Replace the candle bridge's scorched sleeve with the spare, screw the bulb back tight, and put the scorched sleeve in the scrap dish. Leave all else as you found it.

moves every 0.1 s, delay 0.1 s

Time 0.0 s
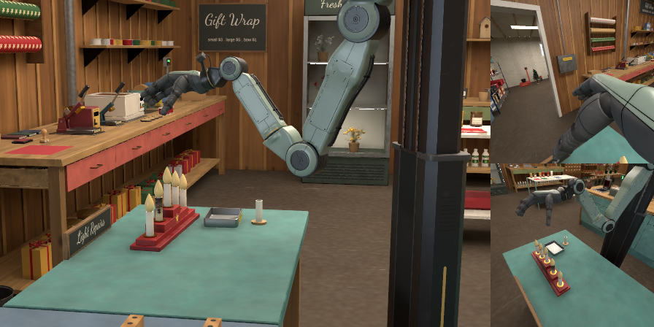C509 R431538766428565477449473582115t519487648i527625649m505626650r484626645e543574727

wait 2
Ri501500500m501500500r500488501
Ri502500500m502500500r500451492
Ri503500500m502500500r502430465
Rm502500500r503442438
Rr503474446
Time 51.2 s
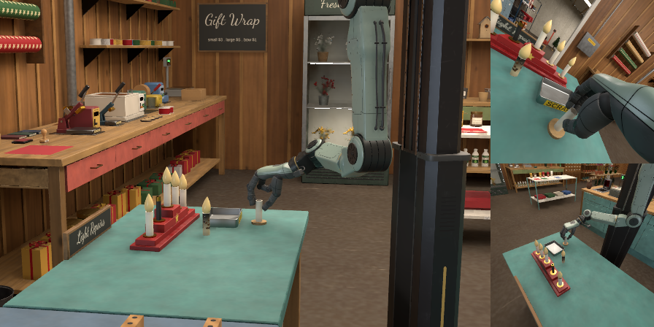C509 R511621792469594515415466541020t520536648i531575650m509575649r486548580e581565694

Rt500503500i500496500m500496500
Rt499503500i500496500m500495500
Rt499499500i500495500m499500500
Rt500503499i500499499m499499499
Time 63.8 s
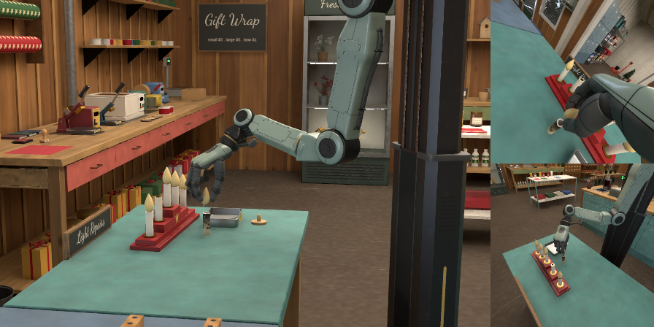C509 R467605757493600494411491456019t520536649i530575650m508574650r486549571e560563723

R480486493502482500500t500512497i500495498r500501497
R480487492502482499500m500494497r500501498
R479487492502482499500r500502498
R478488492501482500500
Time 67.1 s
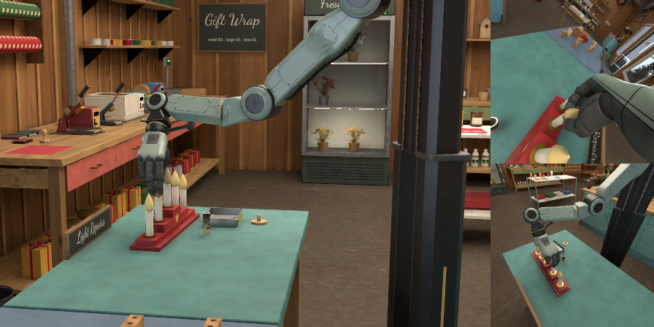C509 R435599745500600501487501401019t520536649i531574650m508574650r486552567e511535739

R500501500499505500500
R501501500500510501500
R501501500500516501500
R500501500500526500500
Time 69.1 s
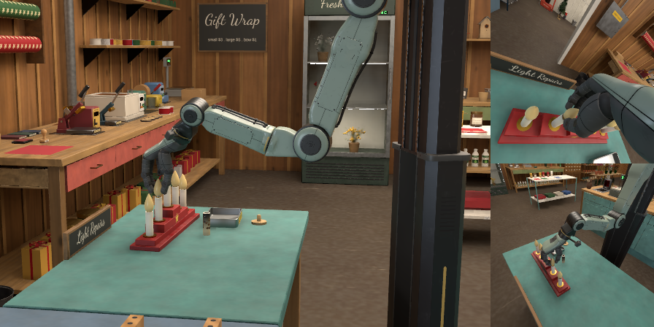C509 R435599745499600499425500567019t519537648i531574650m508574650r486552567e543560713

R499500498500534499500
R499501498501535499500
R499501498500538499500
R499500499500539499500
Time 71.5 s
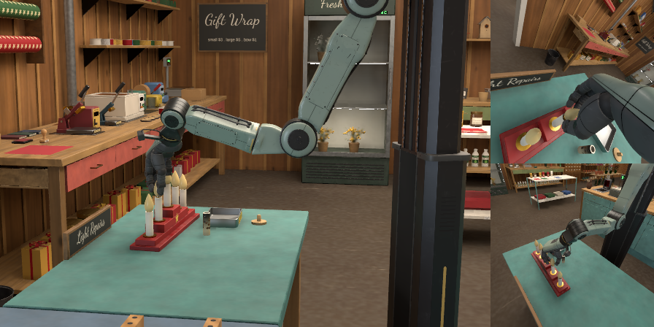C509 R435599744500600500448500585030t520532649i531581650m508581650r486550570e540559712

R501500501500467500500r500499507
R500500501500468500500r500500505
R500501500499469501500
R500501500499469501500r500500502
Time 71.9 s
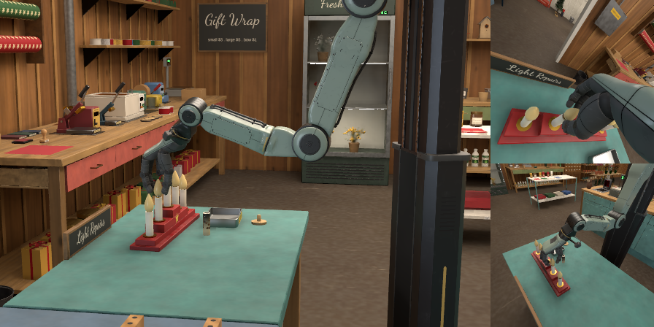C509 R435599745500600501413500549030t520532649i531581650m508581650r486548578e546561716

R501501501500469500500t499500500
R500500501500469500500m500499500
R500500501499469500500
R500500501499468500500
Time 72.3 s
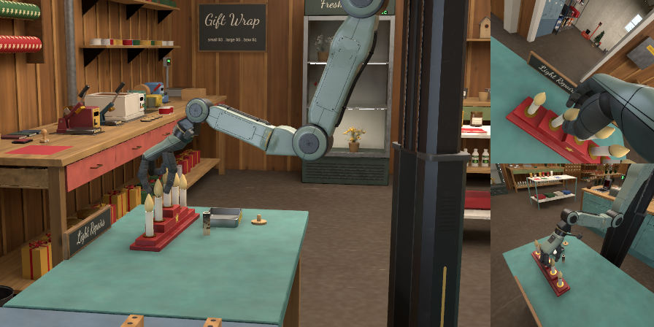C509 R435599745500600501400500504030t519532649i531581650m508581650r486548580e544560720

R500501501499467500500
R500500501500467500500
R500500501500465499500
R500500500500462499500
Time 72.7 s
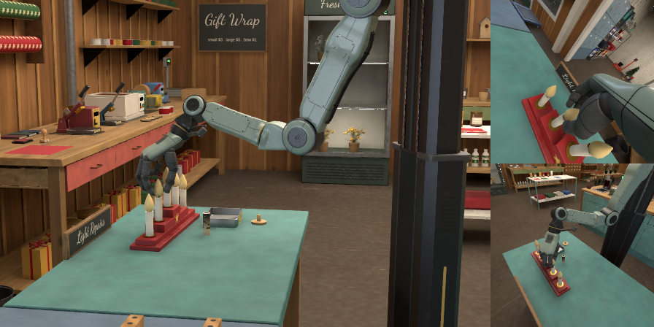C509 R435599745499600501415500448030t519532649i531581650m508580650r486548580e536555728

R500500501499461499500
R500500501499462499500
R499499501500462499500
R500499500500465499500
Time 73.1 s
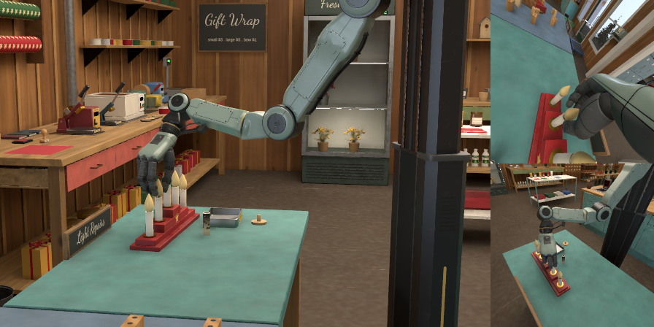C509 R435599745499600500451500413030t519532649i531581650m508580650r486548580e520544737

R500498500500472499500
R500498500500481500500
R500498500500491500500
hold
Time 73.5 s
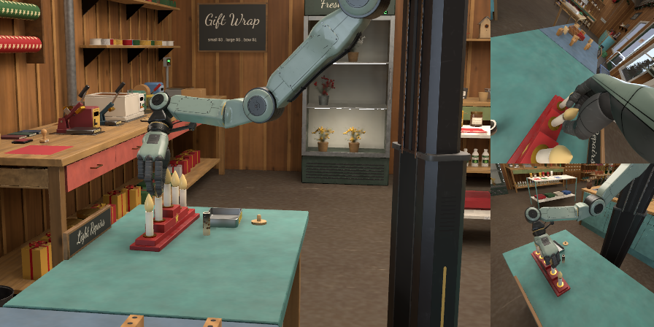C509 R435599745499600500487500401030t519532649i531581650m508580650r486548580e511536740

hold
hold
Rt500502500i499497500m500497500
R500500500500501500500t500505500i499494500m500495500
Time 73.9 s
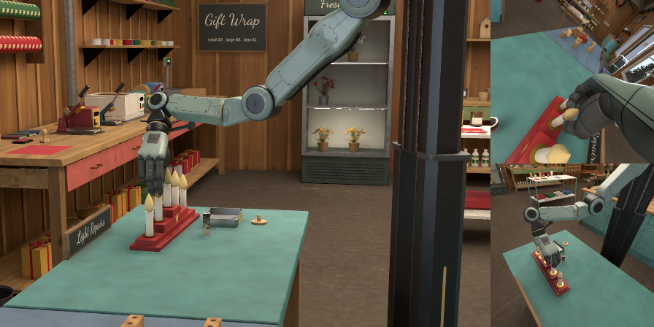C509 R435599745500600500487500401029t519532649i531580650m508580650r486548580e511536740

R500500500500502500500i500494500m500495500
R500500500500503500500t500504500i500494500m500495500
R500500500500509500500t500499500i500498500m500499500
R500500500500516500500t501504499i499497499m500498499r500500499
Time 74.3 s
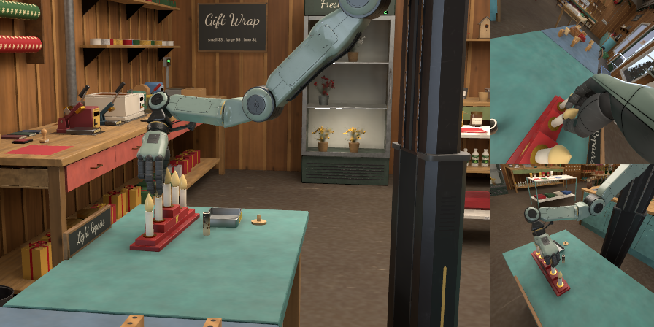C509 R435599745500600500480500402021t519535649i531575651m508575650r486548580e513538739

R501501500500526500500t501510497i499495498m500496498r500500497
R501501500500535500500t501511497r500500496
R501500500500539500500r500500496
R500500500500539500500i499495498m499496498r500500497
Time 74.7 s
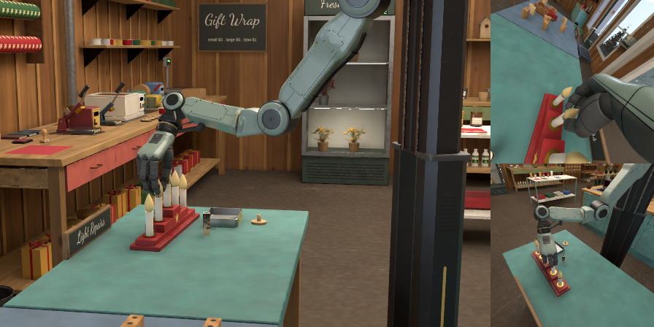C509 R435599745500600500436500423019t519537648i531575650m508575650r486548576e527549733

R500500499500539501500t502511497i499494498m499495498r500500497
R500500499501538501500r500501497
R500500499501535500500r500501497
R500500499500534500500r500501497
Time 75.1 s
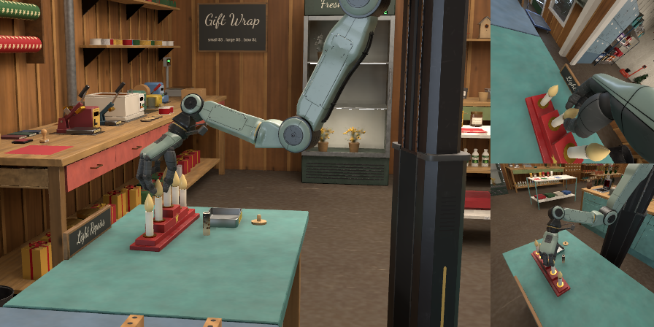C509 R435599745500600500405500470018t519537648i531575650m508574649r486549572e540557725

R500500499500533501500
R500499499500532500500r500501497
R500499499501531500500
R499500499501531500500
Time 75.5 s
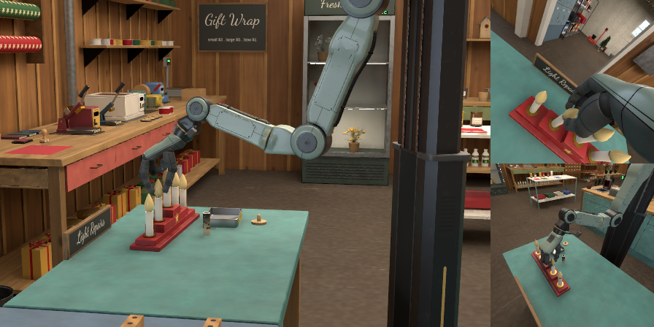C509 R435599745500600500403500525018t519537648i531575650m508574649r486550568e546561718

R499499499500531500500r500501499
R499499499500531500500
R499500499501531499500
R499500499501532499500
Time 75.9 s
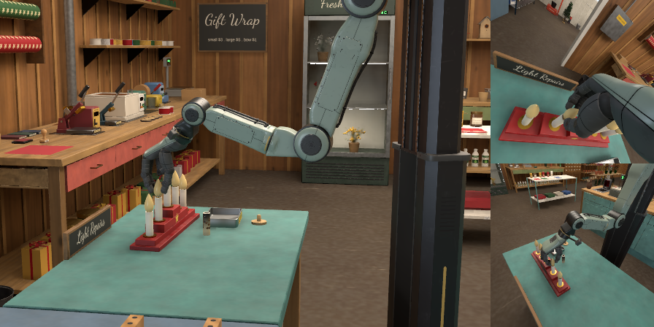C509 R435599745499600500426500567018t519537648i531575650m508574649r486551567e545561714

R499499499500533499500
R499499499500534499500
R499499499500535499500
R499499499500537499500
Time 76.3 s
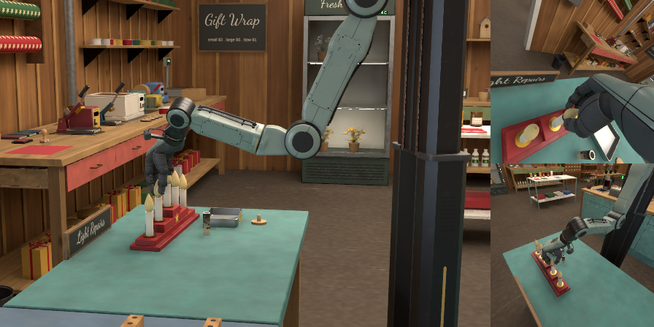C509 R435599745499600499463500593018t519537648i531575650m508574649r486551567e536557711

R499499500500539499500
R499499500500540499500
R498499500500540498500
R498499500500537498500
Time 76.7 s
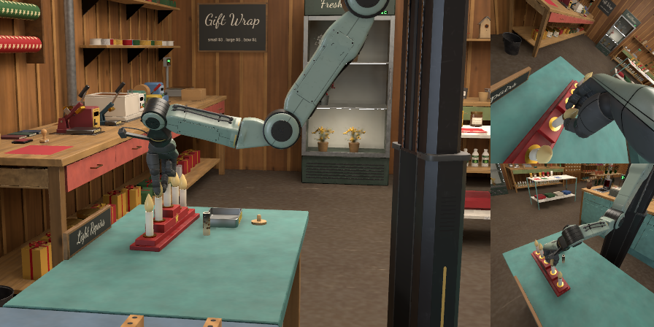C509 R435599745498600500522500597018t518537648i531574650m508574649r486551567e519548710

R499499500500529499500
R500499500500519499500
R500499500499509499500
hold
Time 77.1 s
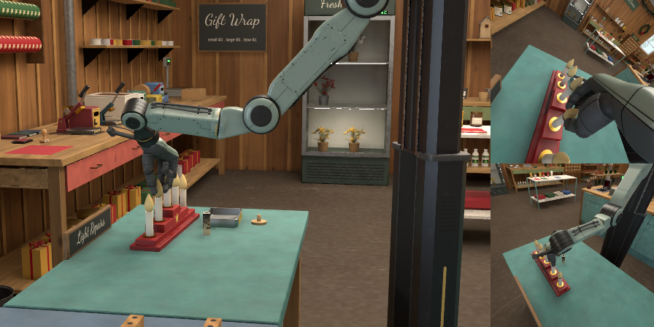C509 R435599745499600501551500586018t518537648i531574650m508574649r486551567e509540711

hold
R499499500500498499500t502506499i499496499m500497499
R499499500500496499500t500501500i500499500m500499500
R500499500500491500500t500499500i500501500m500501500
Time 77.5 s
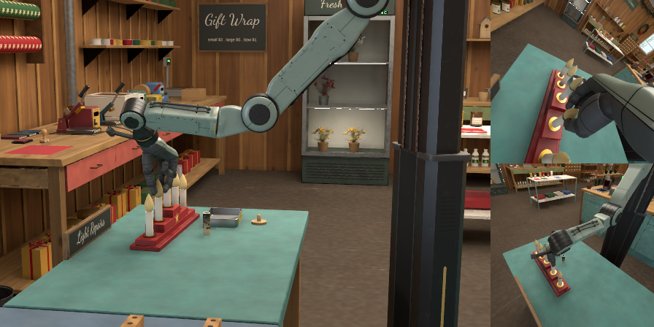C509 R435599745500600500549500587019t518537648i531575650m507575650r486551567e509540711

R500499500500483500500
R500500499500473500500i500501500m500501500
R501501499500464500500t500499500i500502500m500501500
R501500500500460500500t500497500i500504500m500503500
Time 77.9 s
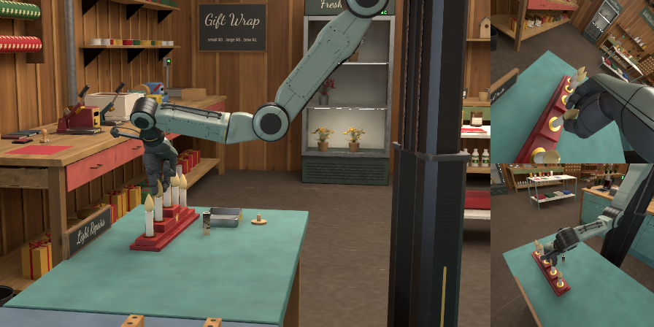C509 R435599745500600500512500599022t518536648i531576650m507577650r486551567e521549710

R501500500500460501500i500503500m500504500
R501501500500461501500i500502500r500499502
R501501500500463501500t501499500i500501500r500498506
R501500500500465501500t501499500i500501500r500499506
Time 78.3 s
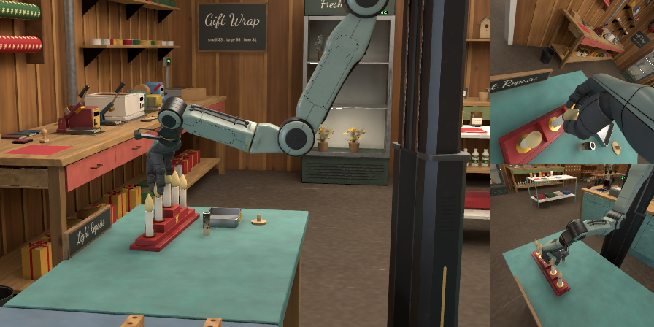C509 R435599745500600500454500589028t518533648i531579650m507580650r486550570e537558712

R501501500500466500500m501500500r500499507
R501501501500467500500i500501500r500499506
R500500501499468501500r500499505
R500501501499469501500
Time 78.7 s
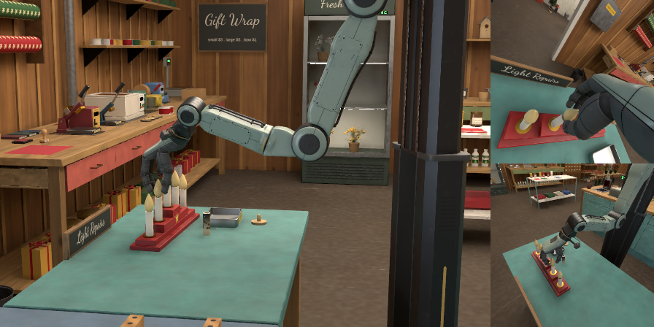C509 R435598745500600500413500549029t519532648i531581650m508580650r486548579e545561715

R500501501499469500500
R500501500499469500500r500500501
R500500500500469500500
R500501501500469500500
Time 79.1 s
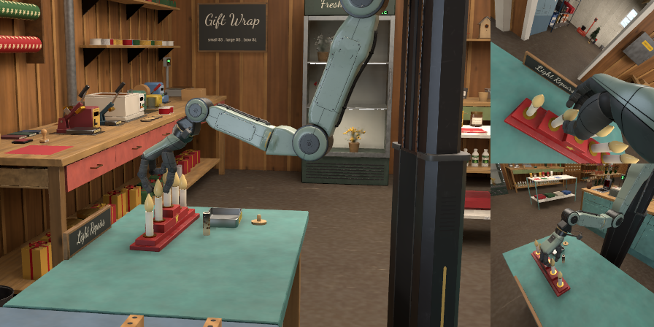C509 R435599745500600501400500510029t519532648i531581650m508580650r486548580e545560719

R500500501499468500500
R500500501499467500500
R500500501499467499500
R500501501500465499500
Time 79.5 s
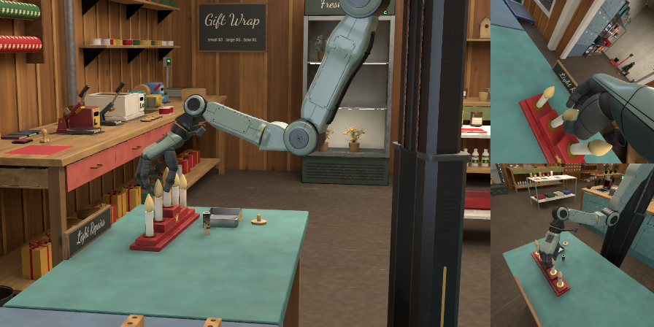C509 R435599745500600500411500454029t519532648i531581650m508580650r486548580e538557726

R500500500500462500500
R500500500499461499500
R499499500499462499500
R499499501500462499500
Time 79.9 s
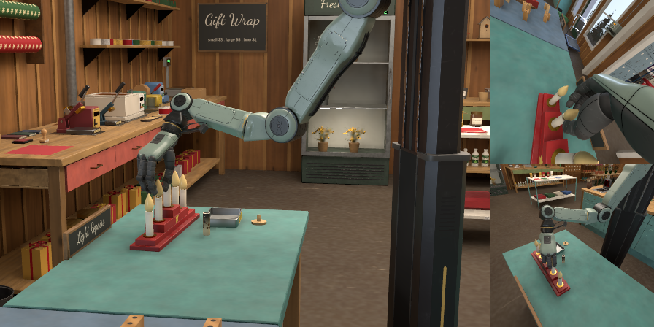C509 R435599745499600500451500413029t519532648i531581650m508580650r486548580e524547735

R500500501500465499500
R500500500500472499500
R500500499500481500500
R500500499500491500500
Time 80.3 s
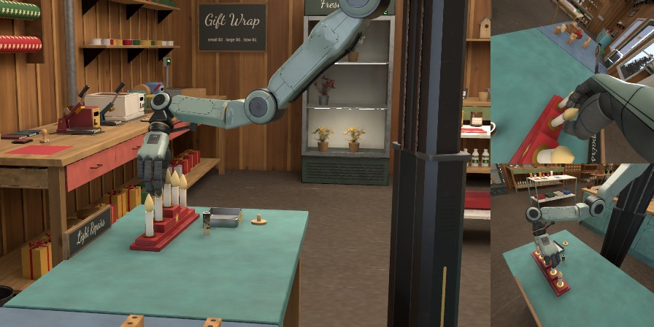C509 R435599745499600500485500401029t519532648i531581650m508580650r486548580e512536739

hold
hold
hold
Rt500501500i500498500m500497500
R500500500500501500500t500504500i500495500m500495500
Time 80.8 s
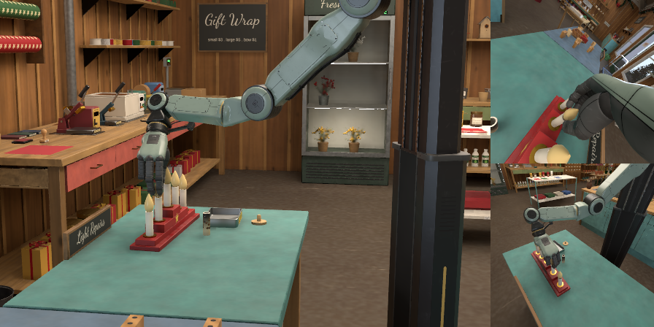C509 R435599745500600500487500401029t519532648i531581650m508580650r486548580e511535739

R500500500500502500500m500495500
R500500500500503500500t500503500i500495500m500495500
R501500500500509500500t500503500i500495500m500495500
R501500500500517500500t500499500i500499500m500499500
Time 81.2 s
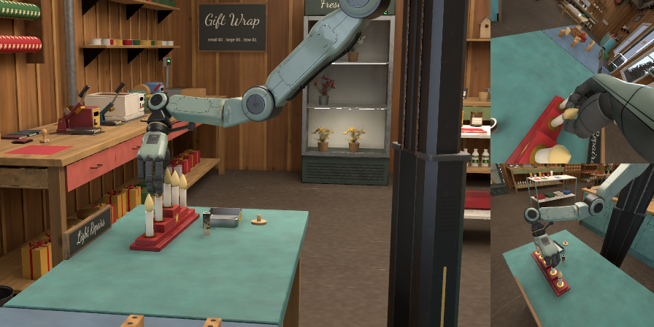C509 R435599745500600500483500401021t519535648i531576650m508575650r486548580e513538739

R501500500500526500500t501504499i499498499m500498499r500500499
R501500500500535500500t502510497i499496498m499496497r500500496
R501500500500539500500t502513497i499495498m499494497
R501500500500539500500t502511497r500500496
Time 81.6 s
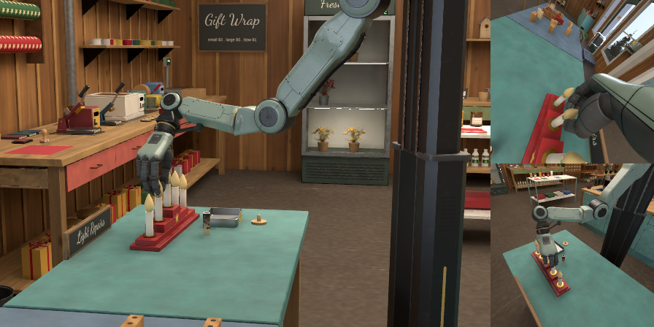C509 R435599745500600500442500418019t519536648i531575650m508574650r486549577e527549733

R501500499500539501500t502511497i499494498m500494498r500500497
R501500499500538501500r500500497
R500499499500536500500r500501497
R500499499501534500500r500501497
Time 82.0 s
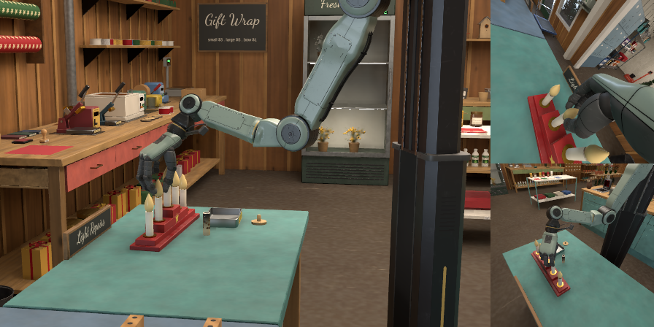C509 R435599745500600499407500464018t519537648i531575650m508574650r486549573e540557725

R500500498501533500500
R500499498500532500500i499494499r500501497
R500499499500531500500
R500500498501531500500
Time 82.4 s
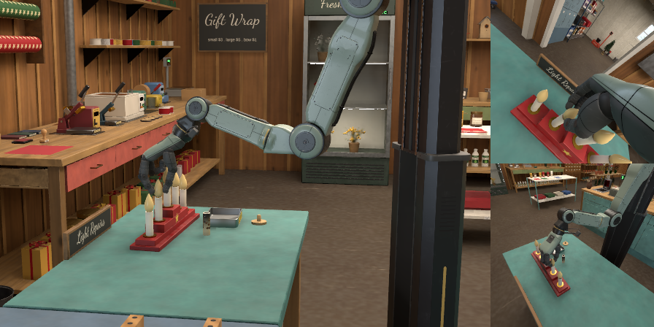C509 R435599745500600499401500513018t518537648i531574650m508574650r486550569e546560718

R500499498501531500500r500501498
R500499498501531500500
R499500498501531500500
R499500498500532500500
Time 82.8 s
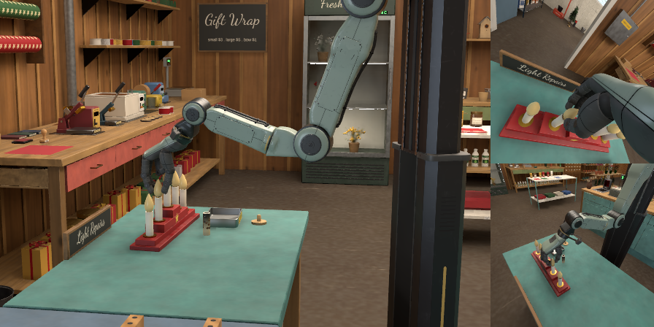C509 R435599745499600500418500557018t518537648i531574650m508574650r486551567e545561714

R499499498500533499500
R499499499501534499500
R499500498501536499500
R498499498500537499500
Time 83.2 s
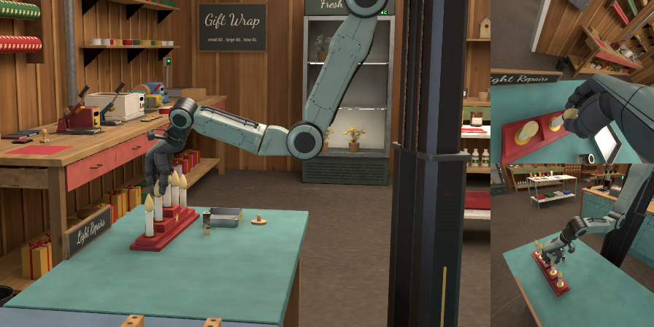C509 R435599745499600500457500590018t518537648i531574650m508573650r486551567e536557711

R498499499500538499500
R498499499500540499500
R498499499500541499500
R498499499500537499500
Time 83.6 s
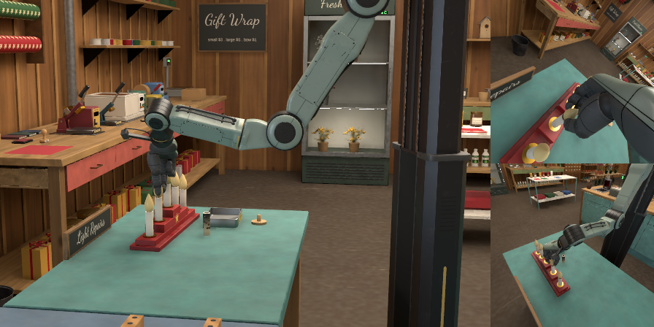C509 R435599745499600500515500599018t518537648i531574650m508573650r486551567e519548710

R498499499500528499500
R498499500499519499500
R499499499499509499500
Rt504511498
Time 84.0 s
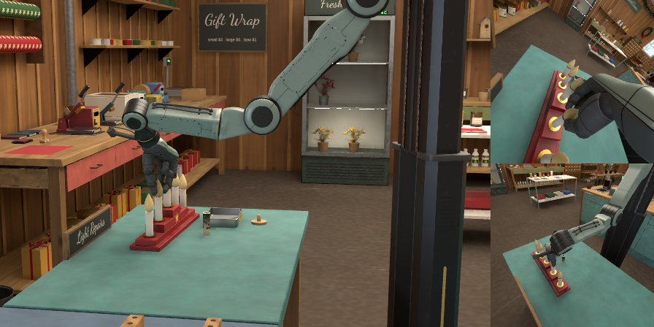C509 R435599745500600500551500586018t518537648i531574650m508574650r486551567e509540711

R499499499500500500500
hold
hold
R498499500500498500500t502506499i499496499m500497499
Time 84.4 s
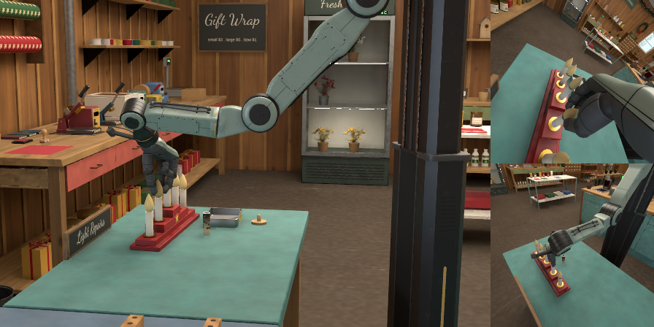C509 R435599745499600500551500586018t519537648i531575650m508574650r486551567e509540711

R498499500500496500500t500501500i500499500m500499500
R499499500500491499500t500499500i500501500m500501500
R499500499500483499500
R499500499500472500500t500499500i500501500m500501500
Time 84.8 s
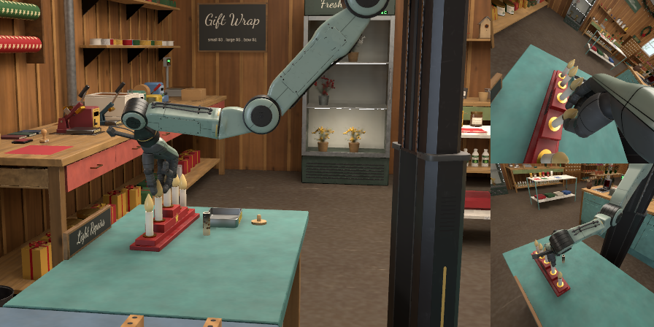C509 R435599745500600500542500591021t519535649i531575650m508575650r486551567e513543711

R500500499500463500500i500501500m500501500
R501500500500460500500t500496500i500504500m500504500
R501500500500460501500m500504499
R500501500500461501500t500498500i500503500r500500501
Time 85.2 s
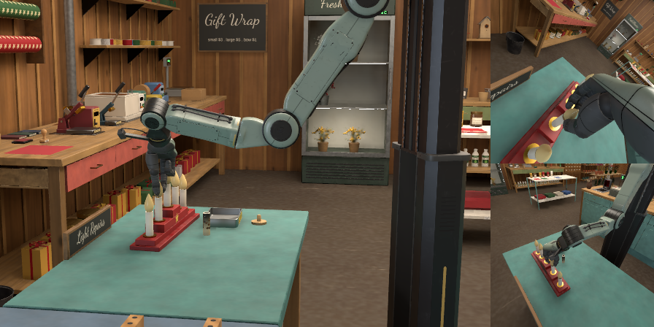C509 R435599745500600500489500599026t519533649i531578650m508578650r486551567e530554711

R501501500500463500500i500502500m500502500r500498506
R501500500500465500500t501500500
R501500500500466501500r500499506
R500501501500467501500r500499507
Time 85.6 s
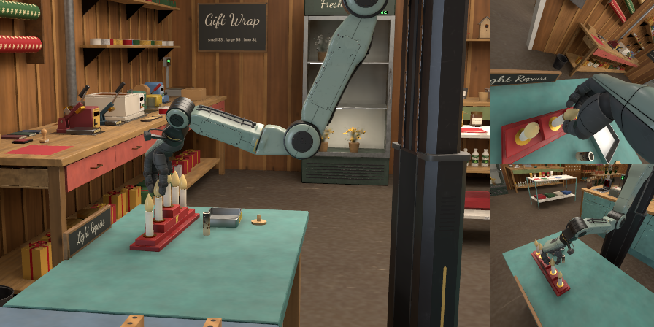C509 R435599744500600500437500578030t519532649i531581650m508581650r486549573e542560713

R500501501500468501500
R500500501499469500500
R500500501499469500500
R500501501499469500500r500500501
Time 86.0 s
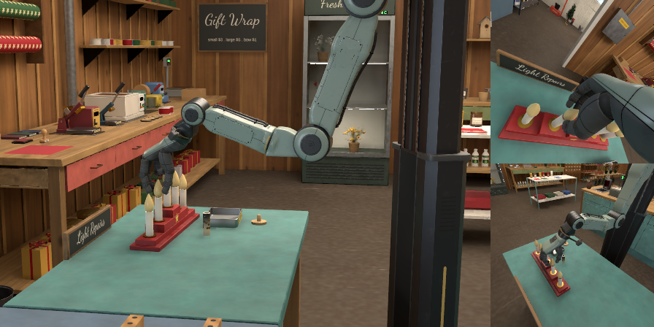C509 R435599745500600501406500533030t519532649i531581650m508581650r486548579e546561717

R501501500499469500500
R501500500499469500500
R500500501500468500500
R500501501500467500500
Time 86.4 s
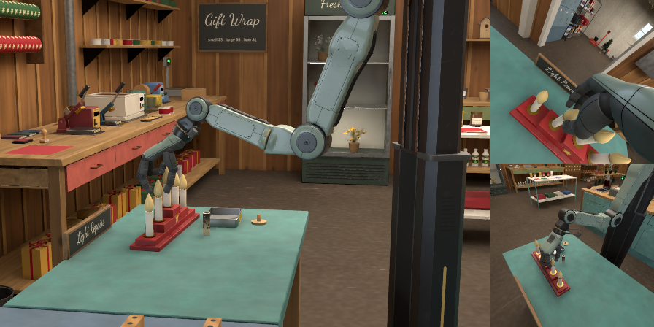C509 R435599745500600501401500486030t519532649i531581650m508581650r486548580e543559722

R499500501499466500500
R500500501499464499500
R500500501500462499500
R500500501500462499500
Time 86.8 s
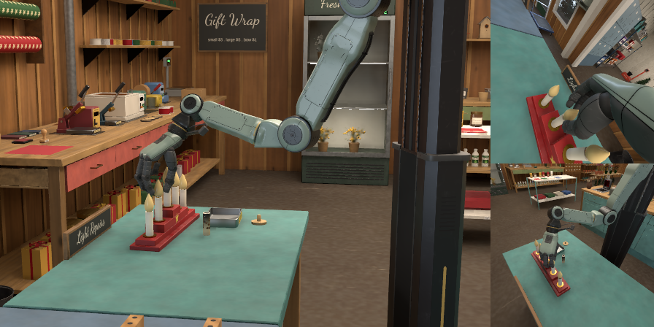C509 R435599745499600501423500436030t520532649i531581650m508581650r486548580e532553730

R499500500499462499500
R499499500499462499500
R500499500500464500500
R500500500500472500500
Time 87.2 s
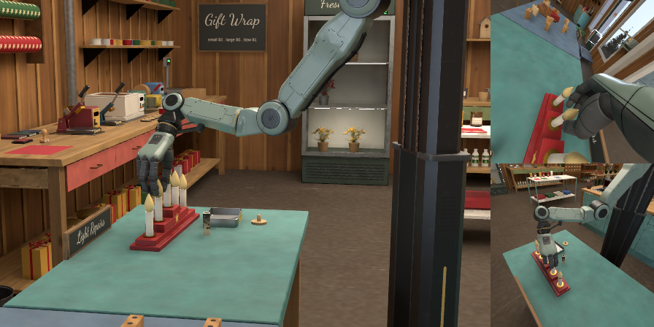C509 R435599745499600500464500407030t520532649i531581650m508581650r486548580e517541738

R500500500500481499500
R501499500500491499500
hold
R500500500500500500500
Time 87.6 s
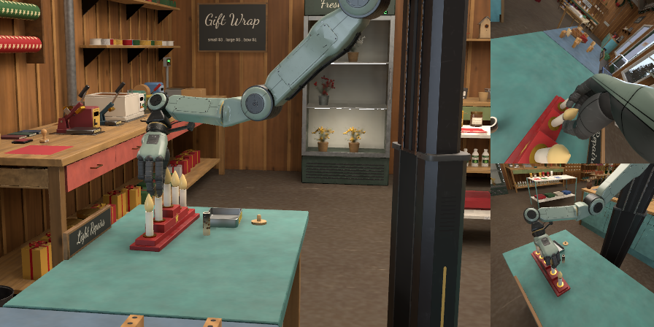C509 R435599745500600500487500401030t520532649i531581650m508581650r486548580e511535740

hold
hold
Rt500502500i500496500m500497500
R500500500500501500500t500505500i500493500m500495500
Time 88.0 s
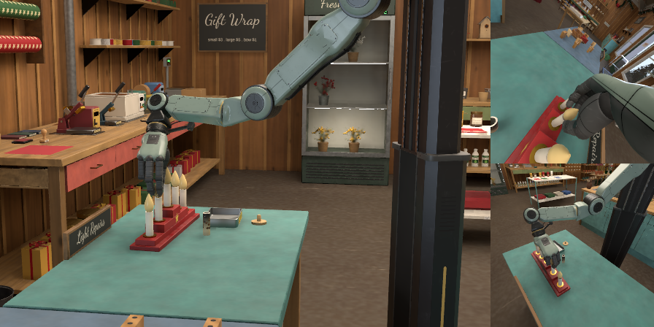C509 R435599745500600500487500401027t520533649i531579650m508579650r486548580e511535740

R501500500500502500500m500495500
R501500500500503500500t500504500i500493500m500495500
R500500500500509500500t500499500i499498499m500495500
R500500500500517500500t500501500i499497499m500499500
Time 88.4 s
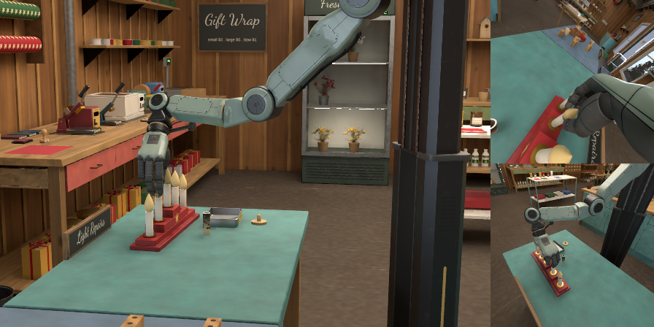C509 R435599745500600500477500403021t519535649i531575650m508574650r486548580e513537739

R501500500500527500500t501507498i499495498m500499498r500500499
R501501500500535500500t501512497i499493498m500497498r500500496
R501500500500538500500t502514496i499492498m500495498
R501500500500539500500r500500496
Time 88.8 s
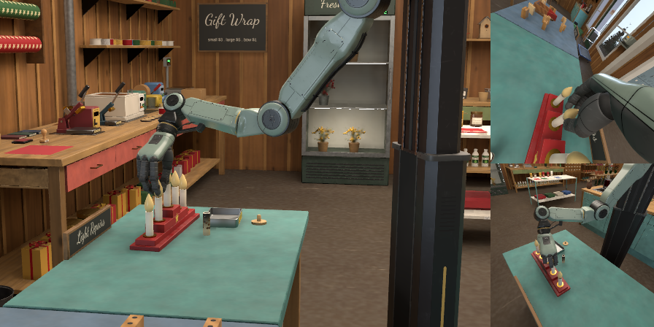C509 R435599745500600500436500423018t518537648i531574650m508575650r486548576e527549733

R500500499500539500500r500500497
R500500499501537501500m500495498r500500497
R500500499501536501500t503512497r500501497
R500500499500535500500
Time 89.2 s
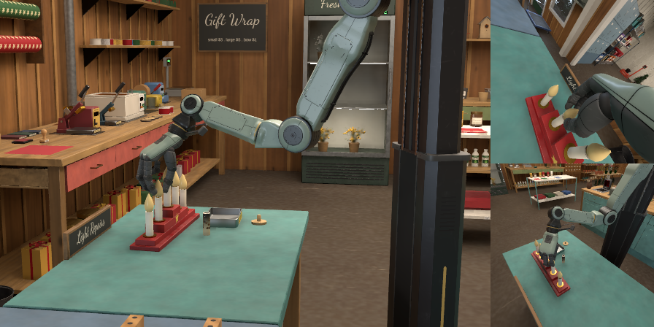C509 R435599745500600499403500477018t519537648i532574650m508574650r486549572e540558725

R500500499500533500500r500501497
R500500499501531500500
R500500499501531500500r500501497
R500500499501531500500
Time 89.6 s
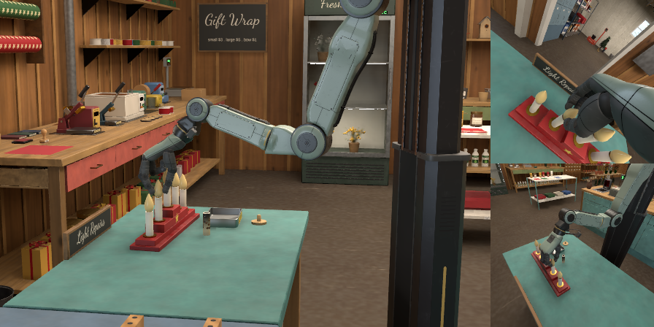C509 R435599745499600499403499525018t519537648i532574650m508574649r486550569e546561718

R500500499501531500500
R499500499500531499500r500501499
R499500499500531499500
R499500499501531499500
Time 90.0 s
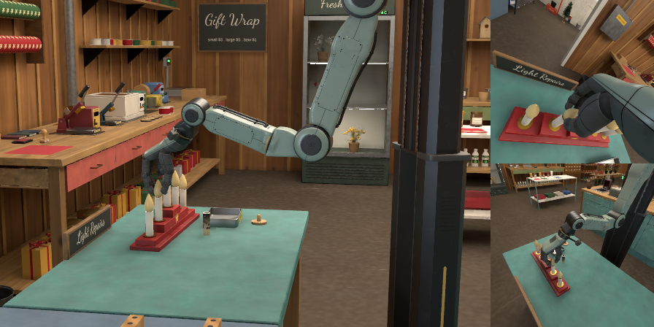C509 R435599745499600499426500567018t519537648i532574650m508574649r486551567e545561714

R499500499501533499500
R499500499500534499500
R499500499500535499500
R499500499500537499500
